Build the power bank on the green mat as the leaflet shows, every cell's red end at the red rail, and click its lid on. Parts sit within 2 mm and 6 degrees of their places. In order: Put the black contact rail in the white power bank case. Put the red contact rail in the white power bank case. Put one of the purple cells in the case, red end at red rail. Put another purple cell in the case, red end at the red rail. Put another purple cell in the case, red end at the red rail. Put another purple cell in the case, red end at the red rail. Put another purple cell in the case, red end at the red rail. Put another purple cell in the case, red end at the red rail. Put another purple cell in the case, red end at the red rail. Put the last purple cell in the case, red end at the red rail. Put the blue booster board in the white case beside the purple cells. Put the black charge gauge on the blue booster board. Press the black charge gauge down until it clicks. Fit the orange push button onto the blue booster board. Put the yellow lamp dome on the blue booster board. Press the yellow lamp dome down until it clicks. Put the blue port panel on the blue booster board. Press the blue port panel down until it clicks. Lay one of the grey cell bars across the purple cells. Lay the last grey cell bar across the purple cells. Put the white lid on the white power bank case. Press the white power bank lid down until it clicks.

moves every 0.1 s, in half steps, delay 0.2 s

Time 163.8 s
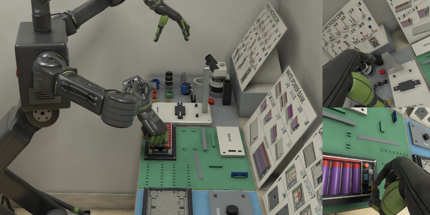C525 R490724662483598510584519450001t517534606i519555608m507544564r490541558l479541552e467657595 L507651739500600501402500482096t515512623i521394624m504394625r487393622l472396602e448623801

hold
R496504501
R496510501
R496512501
R497510500
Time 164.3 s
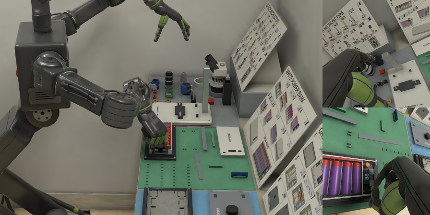C525 R489725662483598510584519450001t517534606i519555608m507544564r490541558l479541552e467658595 L507651739500600501402500482096t515512623i521394624m504394625r487393622l472396602e448623801

R498508501
R498506501
R496502501
R494500502
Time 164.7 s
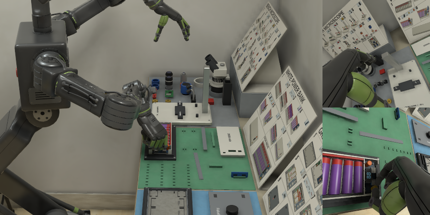C525 R489727662483598510584519450001t517534606i519555608m507544564r490541558l479541552e467659595 L507651739500600501402500482096t515512623i521394624m504394625r487393622l472396602e448623801

Ri501497498r500501500
Rt501503499m500500501l500500501
Rm500500502r500500501
Rr500500501
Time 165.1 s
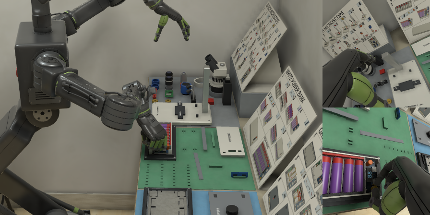C525 R489728662484598510584519450001t517534606i519555608m507544564r490542558l479541552e467660596 L507651739500600501402500482096t515512623i521394624m504394625r487393622l472396602e448623801

Ri500498499
Rt500501500i500499500m500500499r500500499
Rt500499500i500501500
Rt500496501i500503500
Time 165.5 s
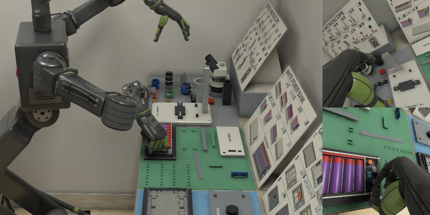C525 R489728662483598510584520450001t518534606i519556608m507544566r490542559l478541553e467660595 L507651739500600501402500482096t515512623i521394624m504394625r487393622l472396602e448623801

R498498501i500503500
R498496501t500497500
R498492501t500498500i500501500
R498488501
